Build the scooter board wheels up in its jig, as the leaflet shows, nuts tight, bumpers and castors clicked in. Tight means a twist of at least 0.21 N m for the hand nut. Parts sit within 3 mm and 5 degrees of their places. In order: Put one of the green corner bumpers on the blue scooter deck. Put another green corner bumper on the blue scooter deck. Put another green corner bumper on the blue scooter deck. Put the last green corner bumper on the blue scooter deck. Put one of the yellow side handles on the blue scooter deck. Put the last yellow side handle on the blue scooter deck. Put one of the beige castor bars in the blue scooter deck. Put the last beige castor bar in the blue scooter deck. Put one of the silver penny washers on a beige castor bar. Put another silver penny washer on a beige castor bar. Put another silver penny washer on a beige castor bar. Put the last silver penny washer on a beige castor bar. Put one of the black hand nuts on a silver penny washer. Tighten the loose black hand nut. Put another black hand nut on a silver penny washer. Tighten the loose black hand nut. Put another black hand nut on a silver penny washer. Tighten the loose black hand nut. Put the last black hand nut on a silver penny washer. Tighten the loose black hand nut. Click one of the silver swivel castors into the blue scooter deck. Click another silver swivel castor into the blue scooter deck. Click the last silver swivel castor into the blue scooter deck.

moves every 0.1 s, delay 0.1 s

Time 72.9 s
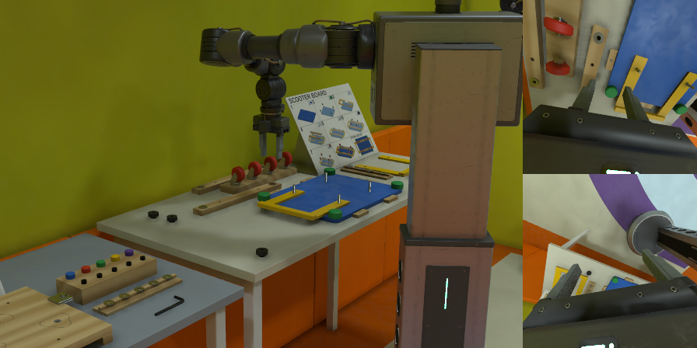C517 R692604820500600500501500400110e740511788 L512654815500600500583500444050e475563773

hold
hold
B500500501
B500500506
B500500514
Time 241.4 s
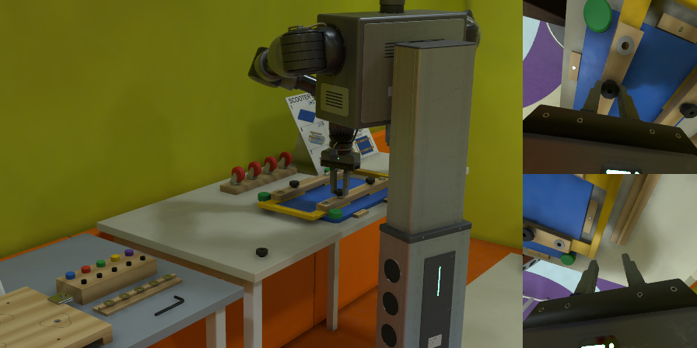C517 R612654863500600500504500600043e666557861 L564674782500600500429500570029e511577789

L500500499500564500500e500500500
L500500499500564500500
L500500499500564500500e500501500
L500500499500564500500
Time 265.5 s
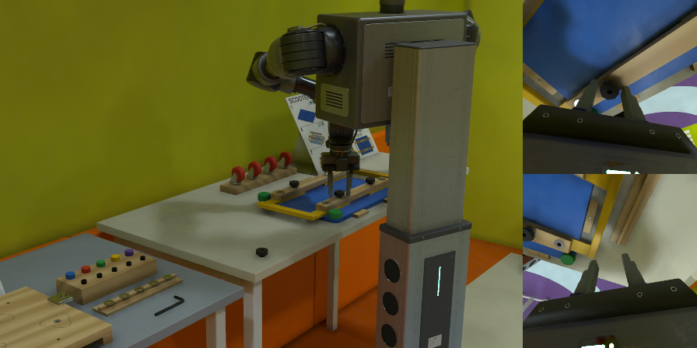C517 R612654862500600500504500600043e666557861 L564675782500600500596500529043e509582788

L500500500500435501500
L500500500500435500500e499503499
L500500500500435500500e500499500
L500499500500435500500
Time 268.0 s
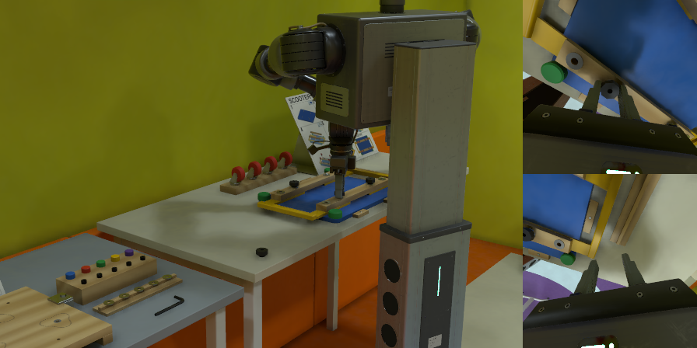C517 R612654862500600500504500600043e666557861 L565675782500600500543500590031e511578789

L500500500500566500500e501501500
L500500501500565500500
L500500501500565500500e502498501
L500500501500565500500e500503499
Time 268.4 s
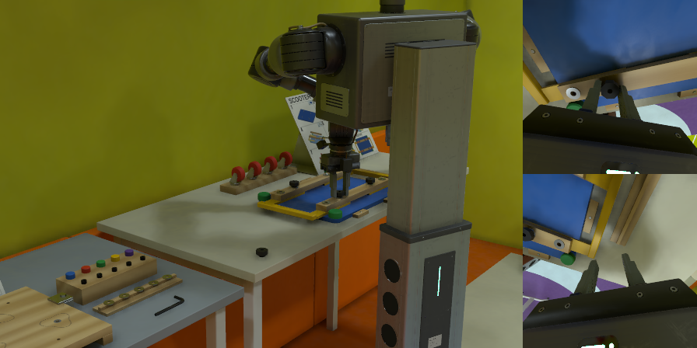C517 R612654862500600500504500600043e666557861 L564675781500600500597500523031e511578789

L500500501500566500500
L500500501501565500500e500503499
L501500501500566500500e500502500
L501500501500565500500
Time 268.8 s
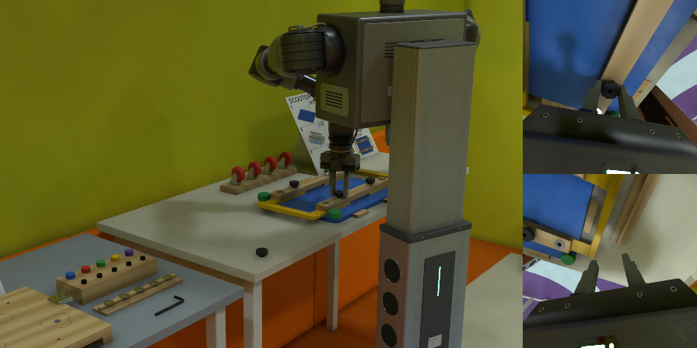C517 R612654862500600500504500600043e666557861 L564675781500600500579500438031e511579789

L501500501500566499500e500499500
L500500500500485500500e499502499
hold
hold
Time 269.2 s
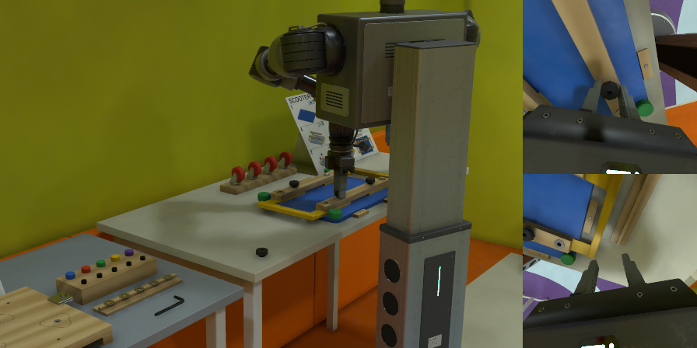C517 R612654862500600500504500600043e666557861 L565675782500600500536500407031e511579789

hold
hold
L499499498500520500500
L498499498500537500500
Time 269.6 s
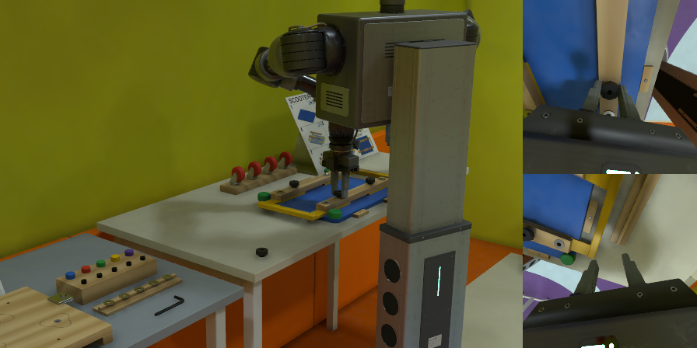C517 R612654863500600500504500600043e666557861 L564675782500600500564500423031e511579789

L499499499500532500500
L500499499500515500490
L500499499500503500490
hold
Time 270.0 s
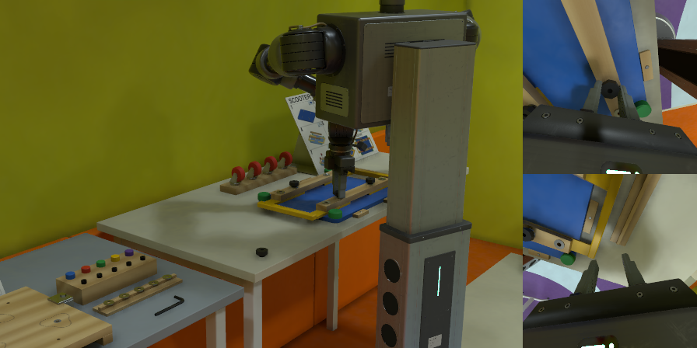C517 R612654863500600500504500600043e666557861 L564675782500600500534500406029e511577789

hold
hold
hold
hold
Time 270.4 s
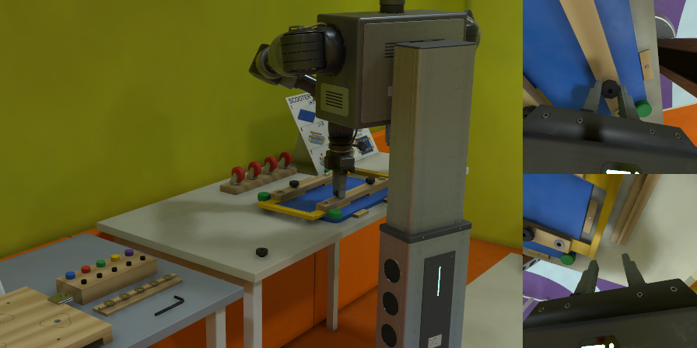C517 R612654863500600500504500600043e666557861 L564675782500600500534500406029e511577789

hold
hold
L500499499500520500500e498507498
L500499499500537500500
L500499499500533500500
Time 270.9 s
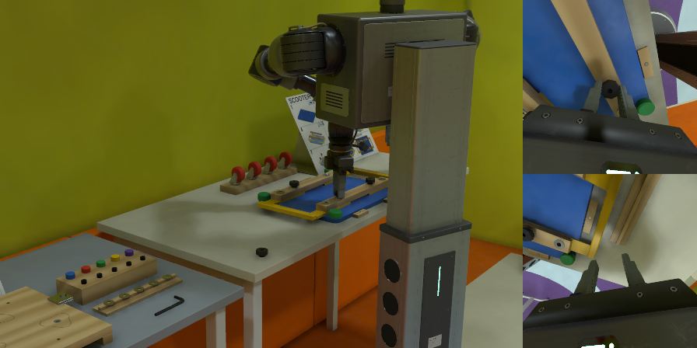C517 R612655863500600500504500600043e666557861 L564675782500600500519500402029e511578789

hold
hold
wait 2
L501499499499502500514
hold
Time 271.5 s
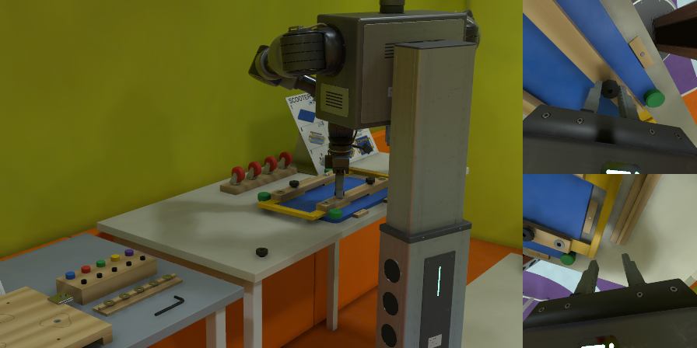C517 R612654863500600500504500600043e666557861 L564675782500600500499500400029e511578789

L501499499500501500500
hold
hold
L499500500
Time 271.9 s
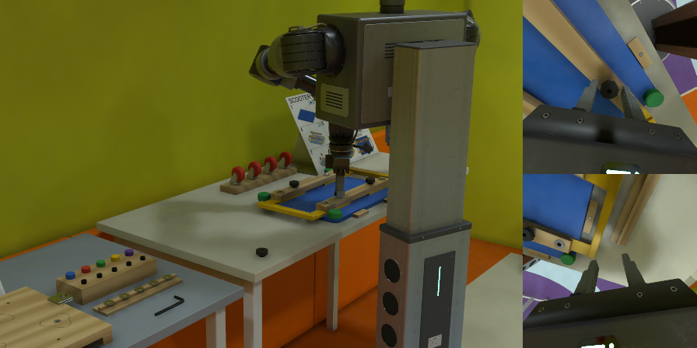C517 R612654862500600500504500600043e666557861 L564675781500600500499500400043e511578789

L499495500
L499486500
L497474499500498500500
L492462499500494500500
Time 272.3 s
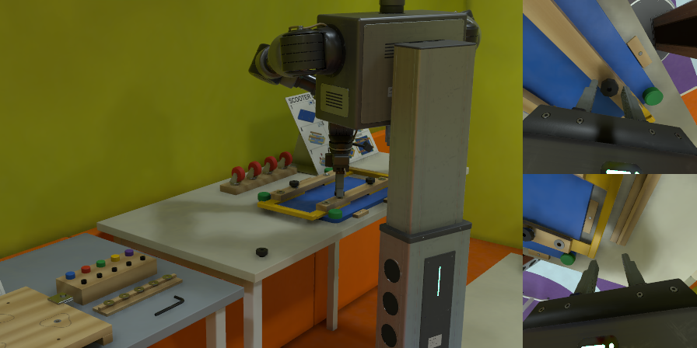C517 R612654862500600500504500600043e666557861 L564672781500600500499500400043e511574790

L479457497500489500500
L461459495500485500500e463459492
L445466493500481500500
L436474492500478500500e442462476
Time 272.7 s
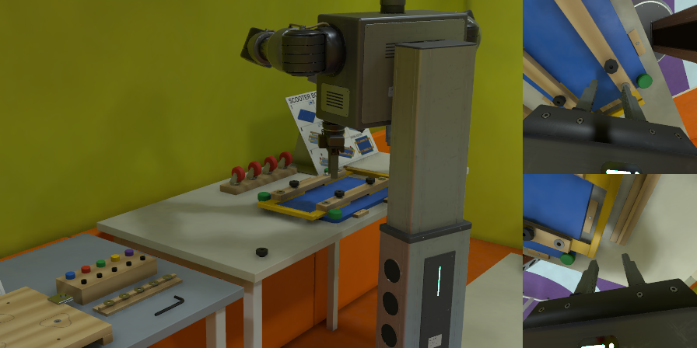C517 R613654863500600500504500600043e666556861 L554655780500600500515500401043e497559787

L434483490499476500500e437472468
L433487491499475500500e435479460
L433491491499475500500
L432493491500474500500
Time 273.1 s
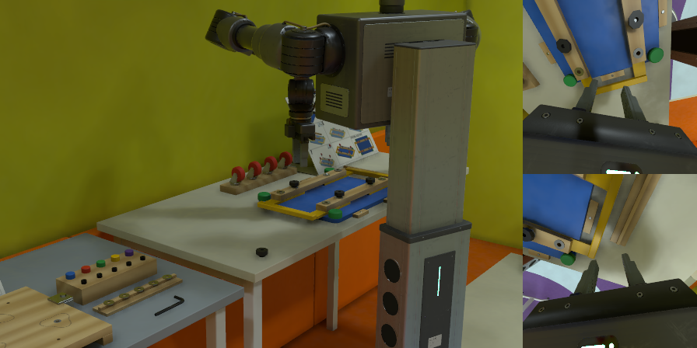C517 R612654863500600500504500600043e666557861 L527649776500600500546500411043e471550771

L432495491500474501500e442499441
L432497491500475501500e447500437
L432498491500477500500e455498435
L432499491500478501500e463498437
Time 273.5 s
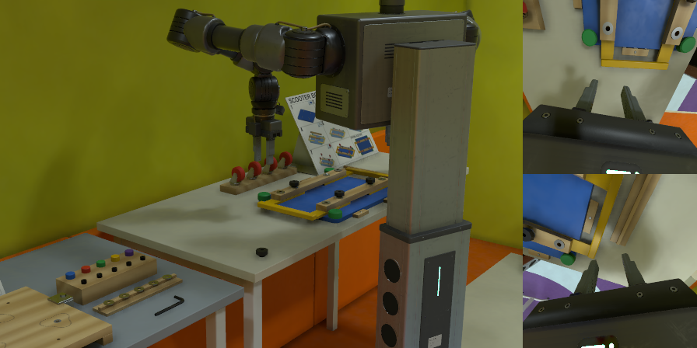C517 R612654862500600500504500600043e666557861 L500647772500600500574500433043e450549745

L434501491500481501500e471499441
L435504491500484501500e478501447
L442506492500488500500e485502457
L451509494
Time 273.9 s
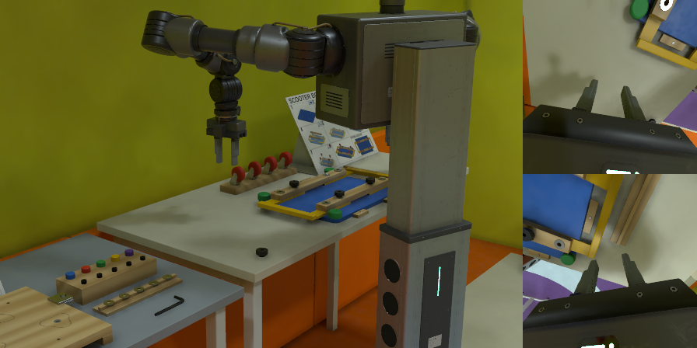C517 R612654862500600500504500600043e666557861 L474647768500600500588500453043e441549724

L463512496500498501500
L476514498
L488513499
L496508499
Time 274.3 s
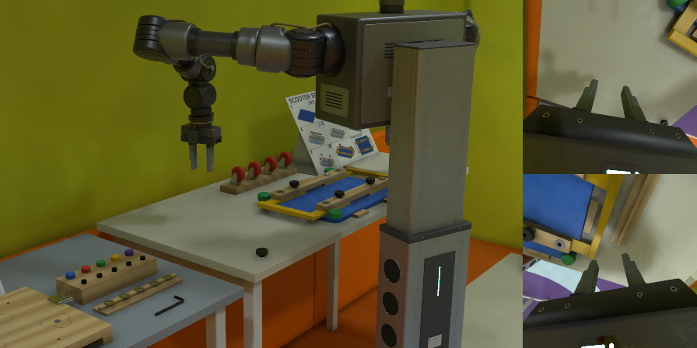C517 R612654862500600500504500600043e666557861 L461652766500600500590500456043e440552718

L499504500
hold
hold
hold
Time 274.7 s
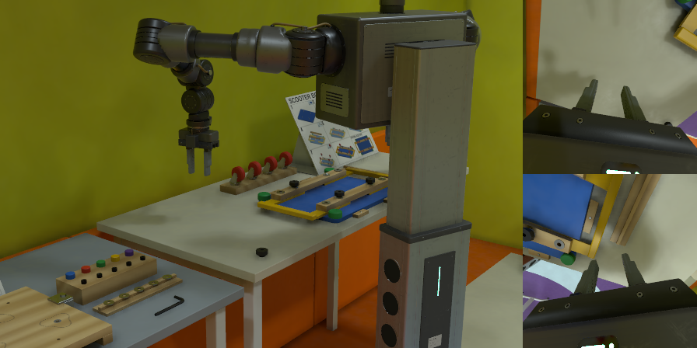C517 R612654862500600500504500600043e666557861 L460654766499600500590500456043e440553719

B500500504
B500500517
L500500499 B500500535
R498499499 L498500497 B500500551
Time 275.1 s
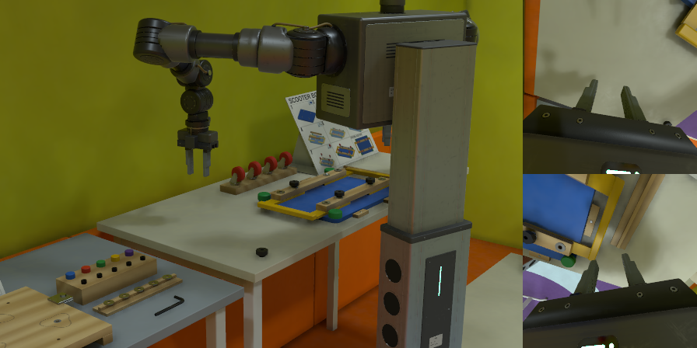C517 R606655863500600500499500600043e659557864 L459654759499600499592501461043e440553711

R497499499 B500500561
R497499499 B500500564
L500500499500499500500 B500500562
B500500554
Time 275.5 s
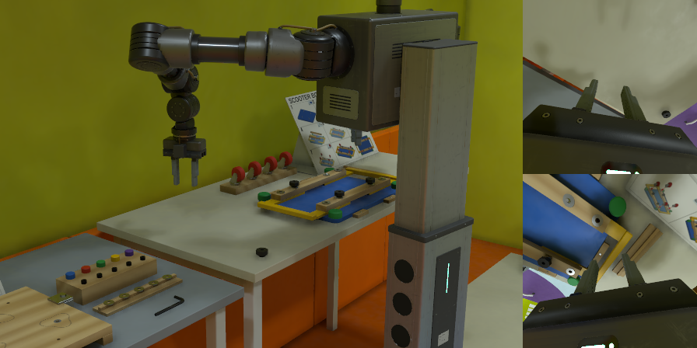C517 R581654862500600500482500598043e638557871 L453654735500600500597500476043e443553688

L502499501 B500500540
B500500522
R502501501 L501500502 B496500506
R503501501 L501500503500501500500 B485500499
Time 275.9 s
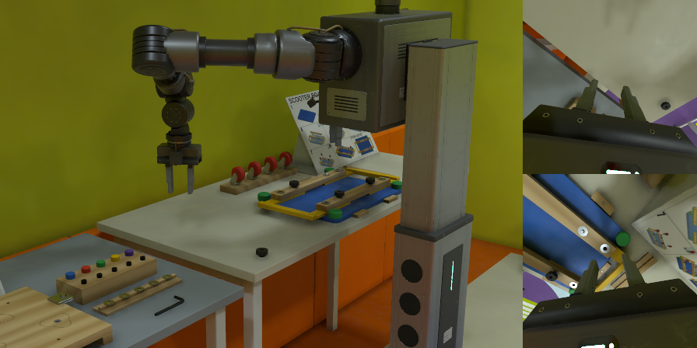C517 R566654860500600500472500596043e618557875 L452654720500600500599500487043e448553669

B473500498
B470500499
B479500499
B493500502
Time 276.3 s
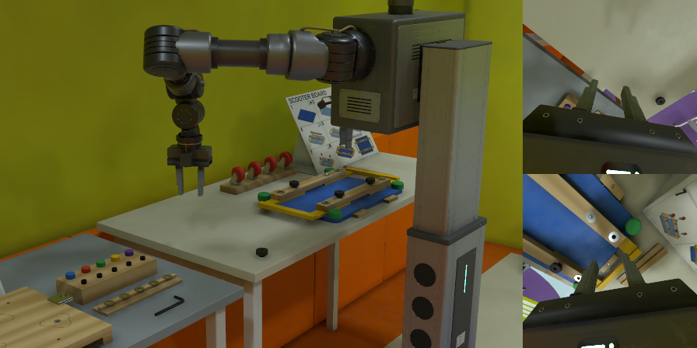C517 R578654852499600501473499596043e628557868 L463653714499600500599501486043e456553663

B500500510
B501500521
R497501501 L498501501 B501500533
L503498494 B500500543
